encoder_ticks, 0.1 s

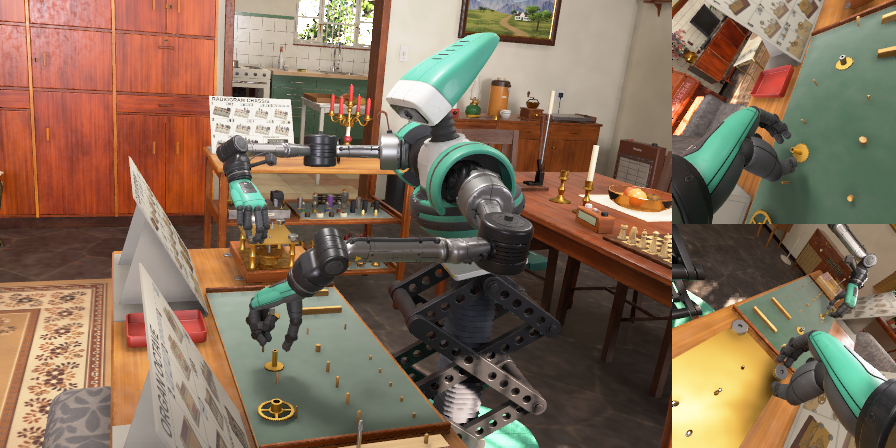R joints 102 14 -80 61 116 -83 -70, 564 44 114, 0 0 -100, -44 90 0, 30, tips 15 24 124, 24 69 125, 6 69 125, -10 40 66, -21 39 60. L joints 33 82 -16 81 110 -64 -49, 528 504 63, 0 0 -100, -81 58 0, 30, tips 15 -24 124, 24 -69 125, 6 -69 125, -10 -40 66, -22 -39 60. Torso joints 134. Base. Camera 603 1579 595, -15 -95 -27, -99 13 8
3203,2203,1139,2744,3373,1109,1255,30,15,24,124,24,69,125,6,69,125,-10,40,66,-21,39,60,2428,2986,1862,2970,3295,1324,1495,30,15,-24,124,24,-69,125,6,-69,125,-10,-40,66,-22,-39,60,134,0,0,2048

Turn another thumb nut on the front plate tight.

3223,2050,1136,2498,3385,905,947,30,15,23,124,24,69,125,6,69,125,-10,40,66,-21,40,60,2426,2986,1862,2970,3296,1324,1494,30,15,-25,124,23,-69,126,6,-68,125,-10,-40,66,-22,-39,60,135,0,0,2048
